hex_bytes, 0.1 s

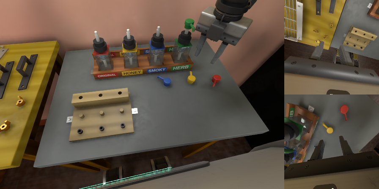R 204 274 334, 0 100 0, 76 0 -65, 45. L -356 138 173, 0 100 0, 97 0 22, 45. Base. Head -11 56. Camera 1210, 0 83 56, 100 0 0

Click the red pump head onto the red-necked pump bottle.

8A68B68B17FA80A79E98080080080080080080097A800800800800800
